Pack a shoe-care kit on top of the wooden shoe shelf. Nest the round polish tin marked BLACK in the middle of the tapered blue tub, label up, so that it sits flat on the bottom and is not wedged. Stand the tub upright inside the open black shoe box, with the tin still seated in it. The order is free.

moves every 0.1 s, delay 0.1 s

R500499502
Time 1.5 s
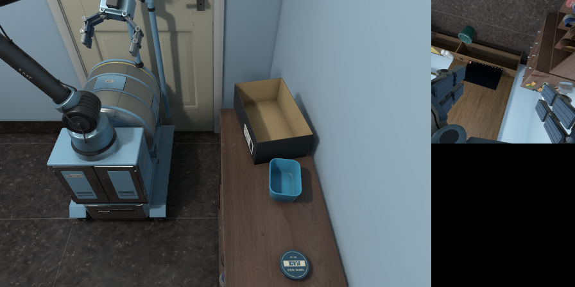C549 R425621442483563424598513488120

R507500496501501498500
R516501486502502494500
R527504475503504490500
R535507468504506486500
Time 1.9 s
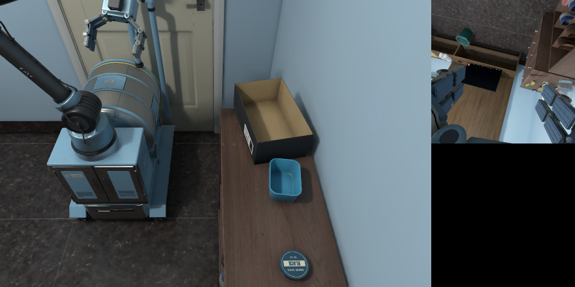C549 R429622438485565426599508486120

R540509464505508484500
R539511464505508483500
R538512466506509483500
R536513468506509483500
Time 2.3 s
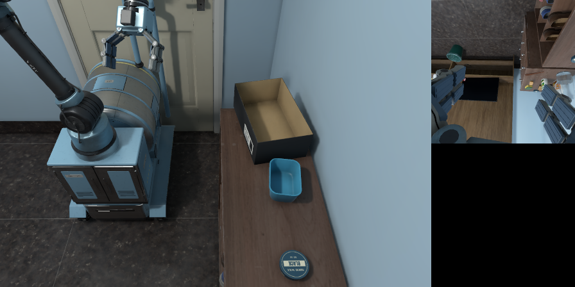C549 R445626424491573432596488475120

R535514468506509483500
R533514469506510483500
R533514470506510484500
R533514472506511485500
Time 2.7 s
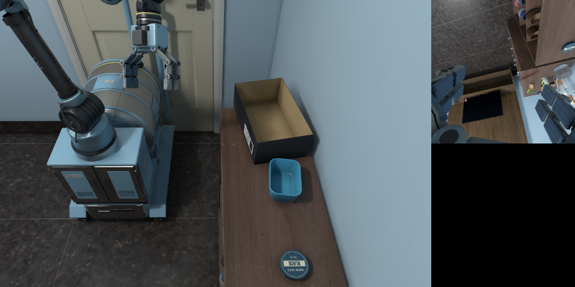C549 R458631411499580440587471460120

R532515472506511485500
R531515472507512485500
R530515472507512485500
R531515473507512486497
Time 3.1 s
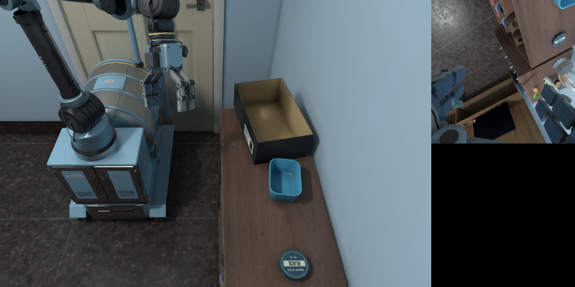C549 R471638399507585448571459443120

R530515474507513487500
R530516473508513487497
R530515473508513488500
R530516473508514488500
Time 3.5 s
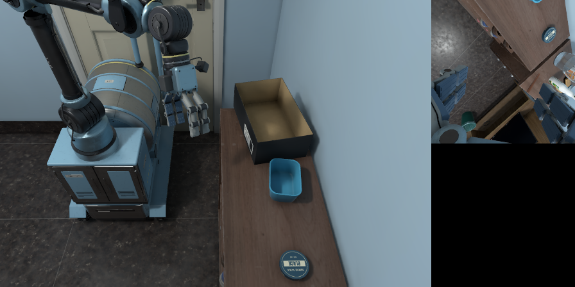C549 R483644387514588455551455427115

R530516474507514489500
R530517473507514489497
R531517473508515490500
R531517473508515490500
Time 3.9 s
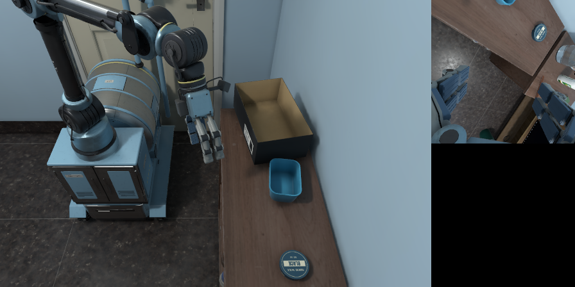C549 R496651376519591462528458414112

R531518472508515490500
R531519472507515491497
R532520470507516492500
R532520471507516492500
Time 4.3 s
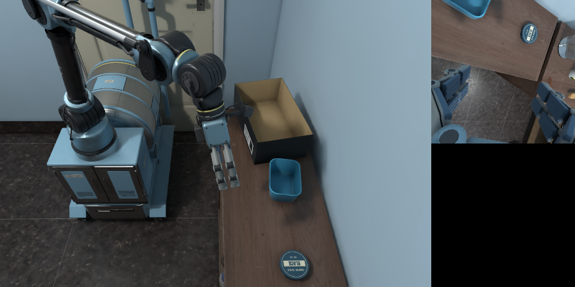C549 R508658364523592468503466406109

R533521470508517492500
R534521469508517493497
R536523467507517493500
R536524466507517494500
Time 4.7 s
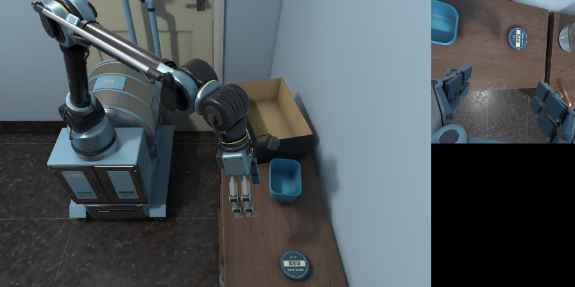C549 R522667351525593473477479405106

R537526466507516494500
R537527466506516495500
R535526468505515496500
R532525470504513497500
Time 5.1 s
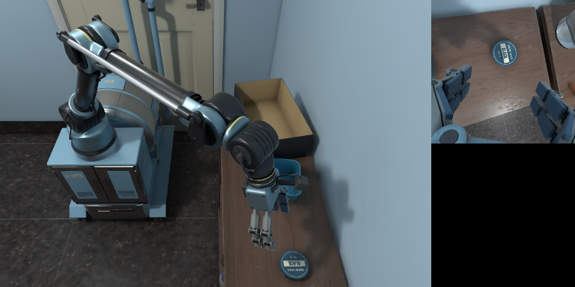C549 R537678337526594476454490412106

R527522474503511497500
R523520479502509497500
R518517485502507498500
R513515489501505499500
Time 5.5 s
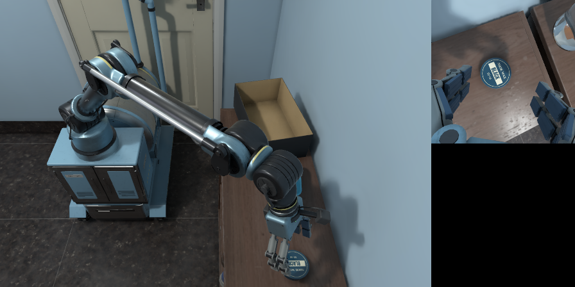C549 R548687326526594477441496419106

R507509494501503499500
R503503498
hold
hold
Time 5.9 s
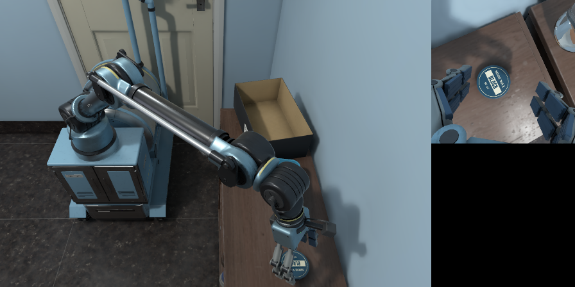C549 R551691323526594478438498421106

hold
hold
hold
R500498502
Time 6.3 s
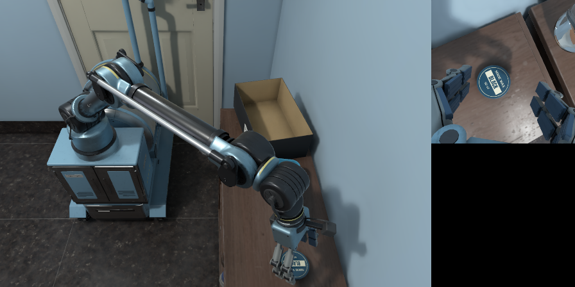C549 R551691323526594478438498421106

R500497503
hold
hold
hold
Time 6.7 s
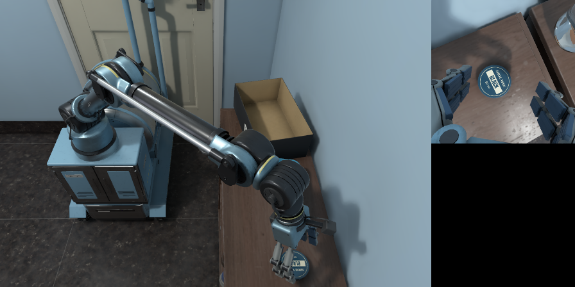C549 R551690324526594477438498421106

R502504503502500503500
R504509505505500505500
R505515506507501508500
R503518506509501510500
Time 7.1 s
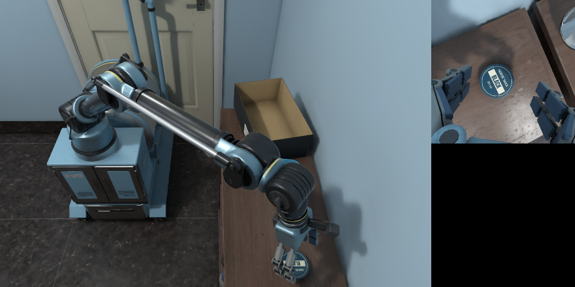C549 R552693325522596482438499421106

R503521505508501509500
R502521504507500507500
R501520503504500504500
R500519501
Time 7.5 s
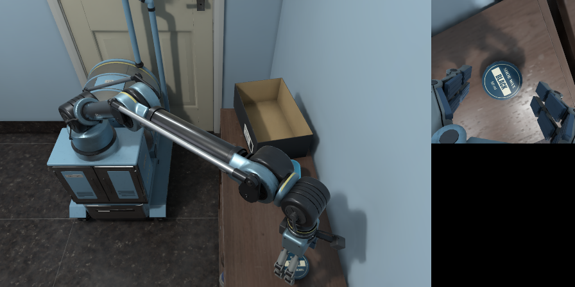C549 R553701326510599492438500422106

R499514501
R500510501500500500468
hold
R500501501
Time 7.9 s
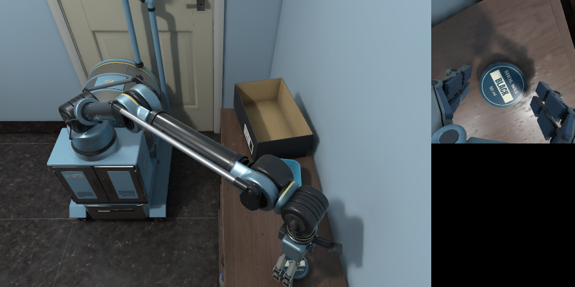C549 R553707326510599492438500422102

hold
R500500501
hold
R500500501500500500495
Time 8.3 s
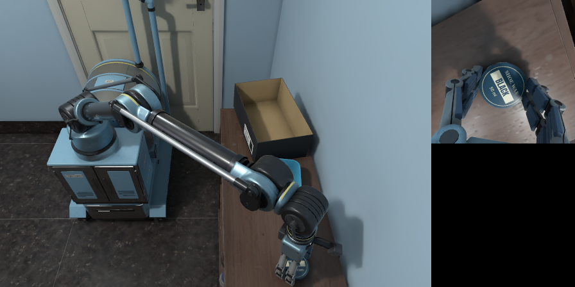C549 R553707326510599492438500422077

hold
hold
hold
hold
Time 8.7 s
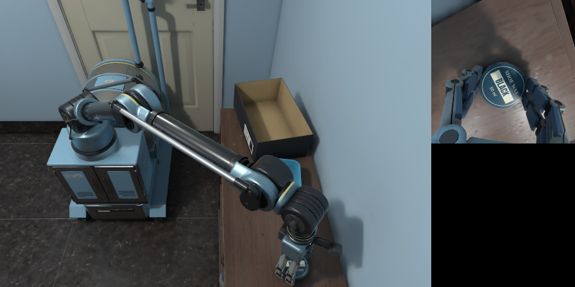C549 R553707326510599492438500422077

R500488505500499500500
R501476512500497501500
R501467528500494501500
R502469542500491500500
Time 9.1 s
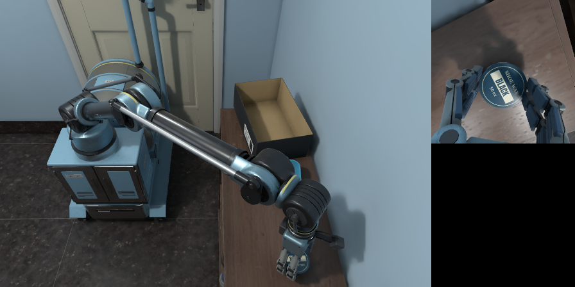C549 R553701329509599493440500420077

R501472552500488500500
R501477554500486500500
R502481557500485500500
R501483557501485500500
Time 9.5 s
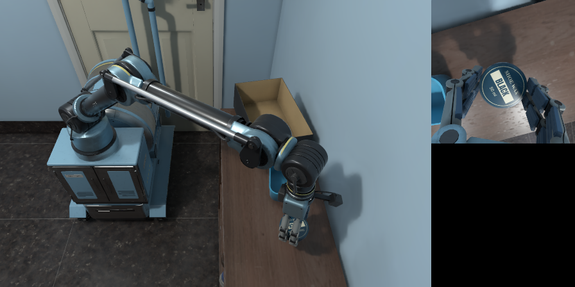C549 R553691349511599494455499411077

R502486558501486500500
R501488557501486500500
R501491554500487500500
R501494548500489500500
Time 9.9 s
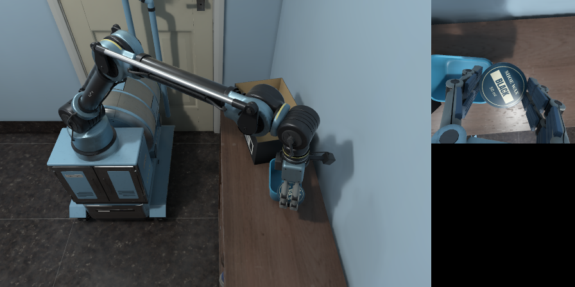C549 R554687372512599496474500404077

R501497541501491500500
R501501535501493501500
R501505526501495500500
R501508518500497500500
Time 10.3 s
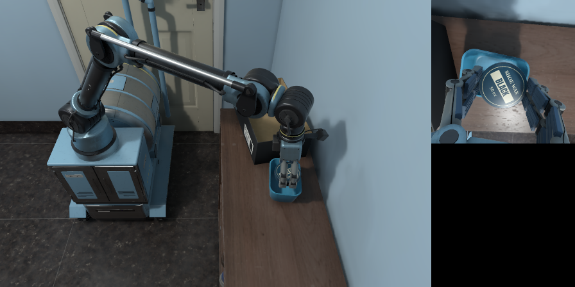C549 R554687388512599498485500401077

R500505508500498500500
R500502504
hold
R500499501
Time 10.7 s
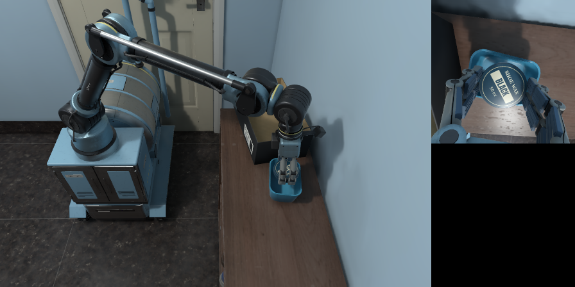C549 R554689391512599498488500401077

hold
R500504501
R501515501500501500500
R501525501500502500500
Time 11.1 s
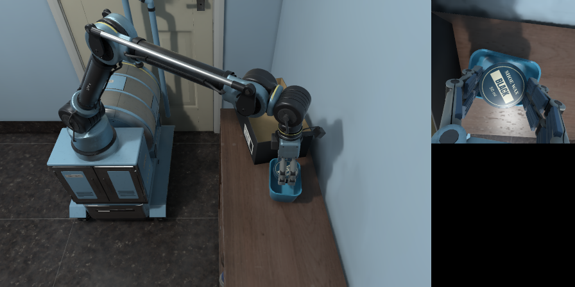C549 R554690391512599498488500401077

R501528501
R500526501
R500521501
R500515501
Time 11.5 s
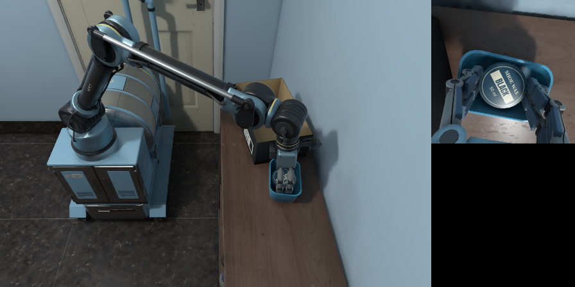C549 R554701391512599498486500401077

R500510501
R500506501
hold
hold
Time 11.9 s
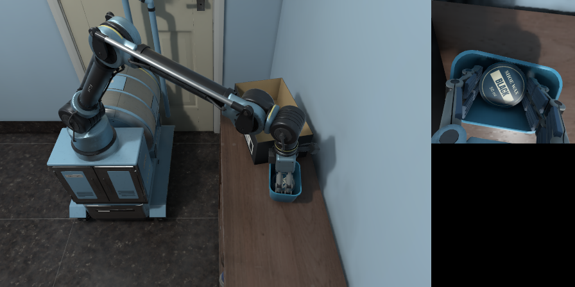C549 R555706391512599498486500401077

R500499501500500500510
R500498501500500500505
hold
R500496501
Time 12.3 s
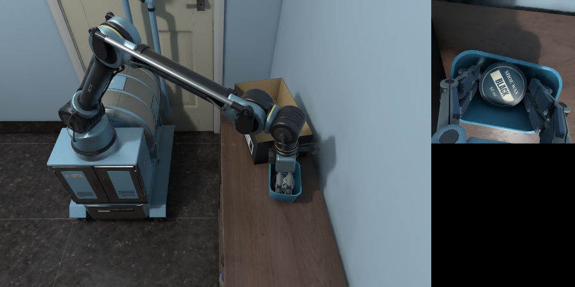C549 R555705391512599498486500401082

R500487501
R500476501499499500500
R500470501498494501500
R500471501496487502500
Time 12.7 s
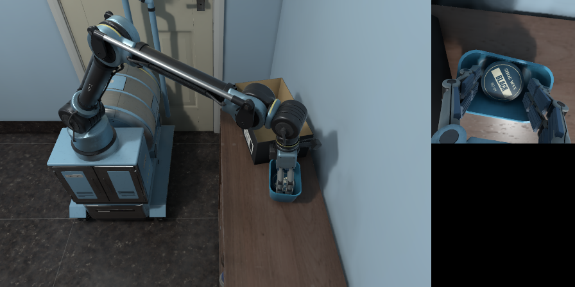C549 R554699391512599498487499401082

R500479502493479503500
R500487503490472505505
R501492503489468507500
R501493503490467508507
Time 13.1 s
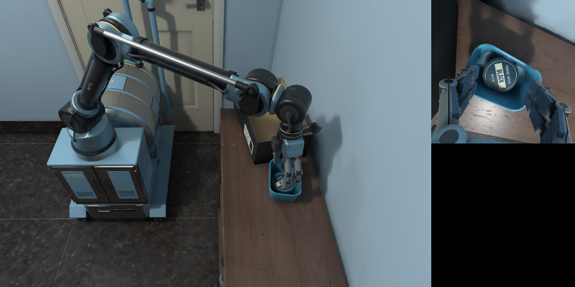C549 R554692391508599490520489403087

R501494504490468508500
R501495504491468509506
R501495505491468510500
R501496505491468511507
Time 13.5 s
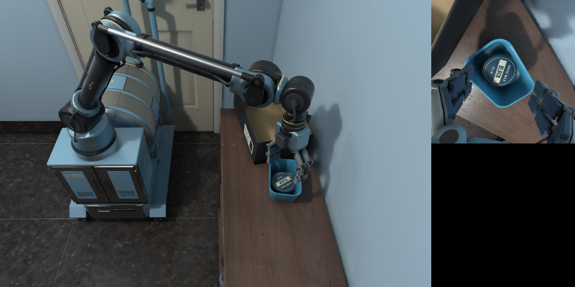C549 R555690393503598480562482424100

R501496506492469512500
R502498506493470513506
R501498506493472513500
R501499504494474512503
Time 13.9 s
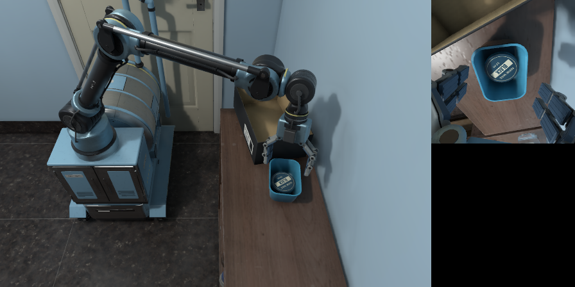C549 R555689394498595469591489460113

R501499504495480510500
R501499503497486507500
R500499502498493504500
hold
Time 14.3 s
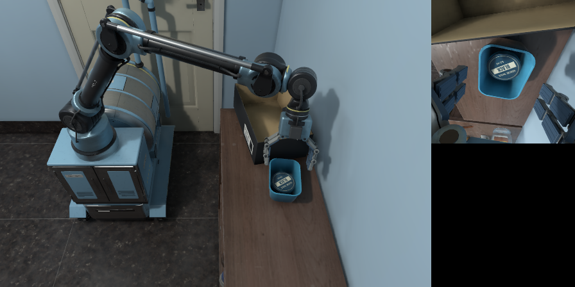C549 R556688395495593463599499486115

R500499501500500500500
hold
hold
R500510498
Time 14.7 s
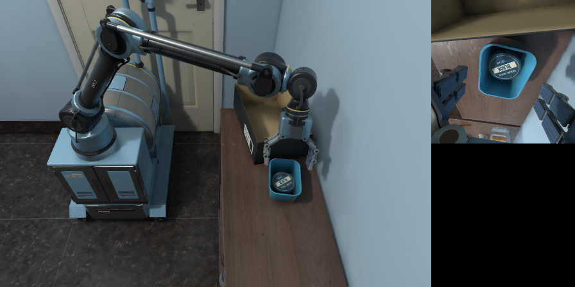C549 R555688395495593462599500486115

R499520494
R499525491
R498522492
R499517494
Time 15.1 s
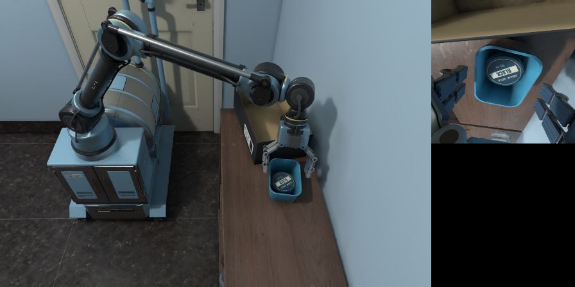C549 R555696393495593462599500486115

R499511496500500500476
R500505499
R500502500
hold
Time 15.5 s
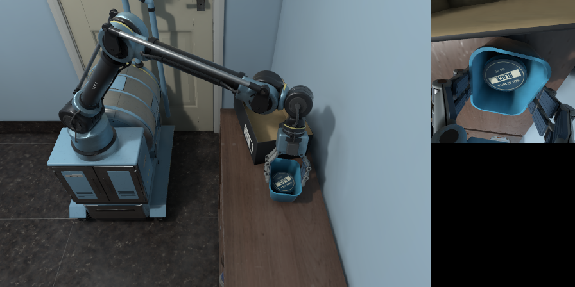C549 R555701391495593462599500486093

R500500501500500500497
hold
hold
R500488501500499500500
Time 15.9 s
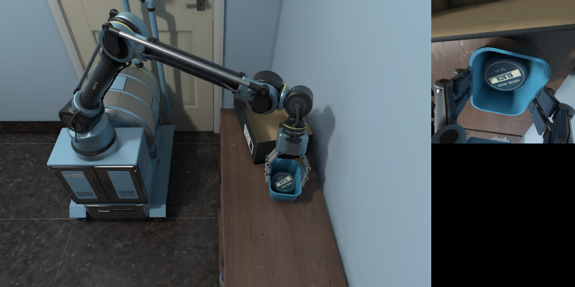C549 R555701391495593462599500486092

R500474502
R500459506500498500500
R500451510500497500500
R499446515500495500500
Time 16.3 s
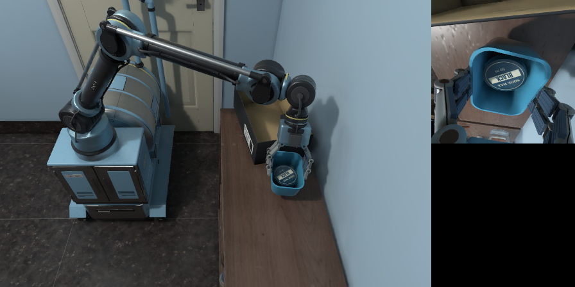C549 R555689392496593463599500488092

R499447519500495500500
R498449525500495500500
R497452530500494500500
R496457537500494500500
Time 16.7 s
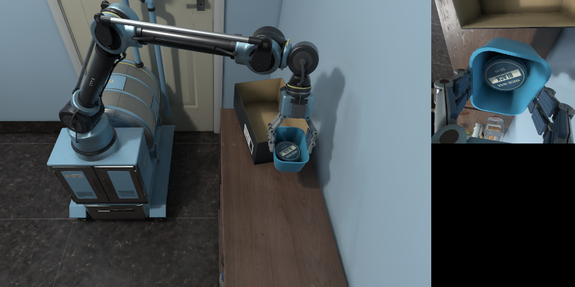C549 R554669400498593463600500495092

R496463543500494500500
R496470548499494500500
R495476551499493500500
R495484554500493500500
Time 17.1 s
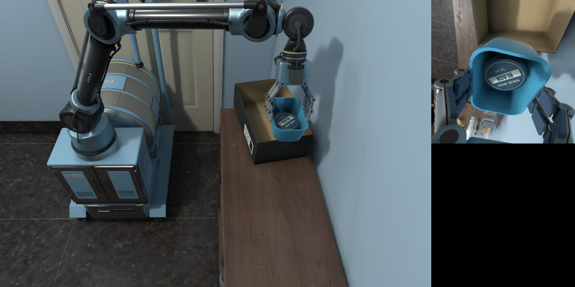C549 R552655417501593462600500504092

R494491555500494500500
R495501556500494500500
R495509554500494500500
R495517547501495500500
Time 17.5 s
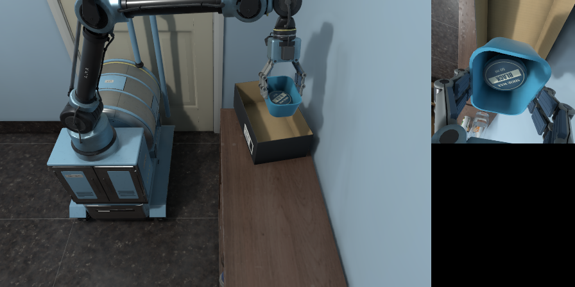C549 R550653439505592462599500513092

R496522539501496500500
R497525528501497500500
R498526519500498500500
R499523510500498500500
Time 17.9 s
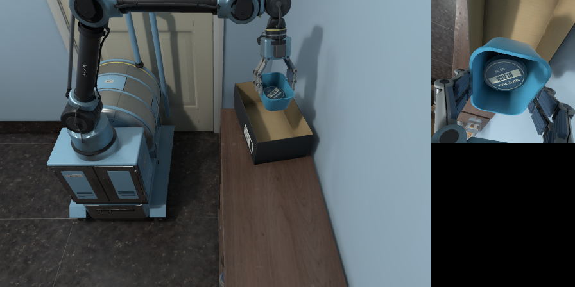C549 R548662453507592463598500519092

R500518506
R500509503
hold
hold
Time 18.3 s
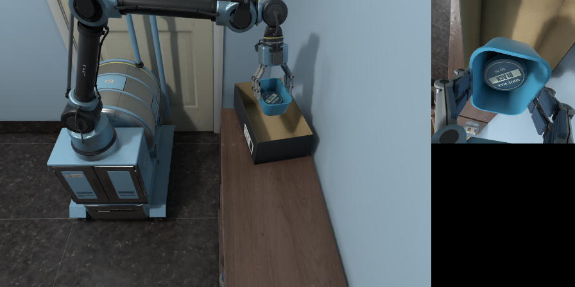C549 R548669455508592463598500520092

R501512501
R503526502
R503539502
R502544502
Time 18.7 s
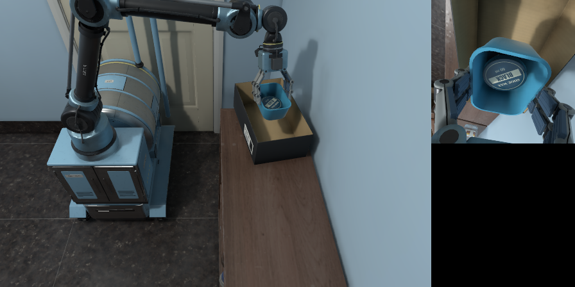C549 R549675455508592463598500520092

R501545501
R501542501
R500533501
R499524502
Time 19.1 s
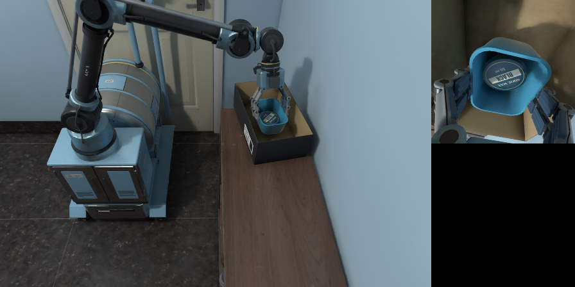C549 R550694455508592463598500520092

R499515502
R500510502
R500505501
R500501501
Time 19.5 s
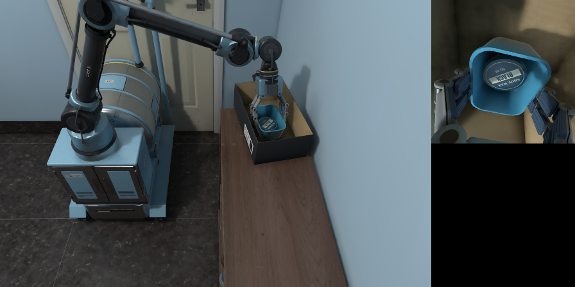C549 R550700455508592463598500520092

hold
hold
hold
R500499501500500501513
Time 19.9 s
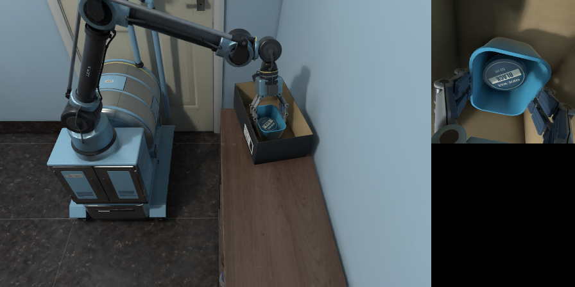C549 R549700455508592463598500520092

hold
hold
R500496501
R500488501
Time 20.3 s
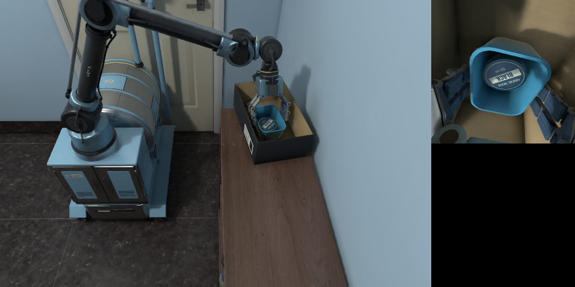C549 R549700455507593463598501520105

R500478501
R500467501
R500460502
R500453504
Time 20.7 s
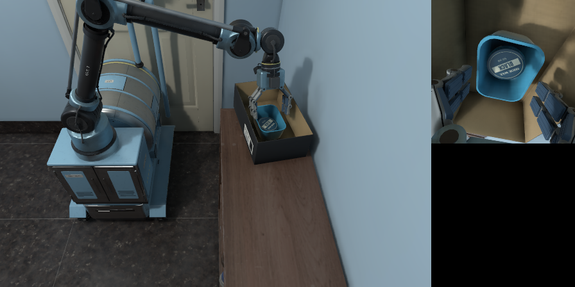C549 R549690455507593463598501520105

R500449505500500499510
R500451506
R499456506500500500512
R500466505
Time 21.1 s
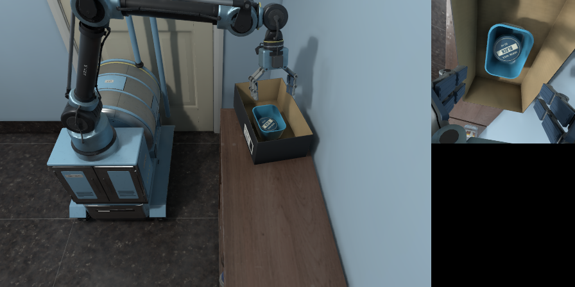C549 R549671457508593463598500520118

R500475504
R500487503
hold
hold
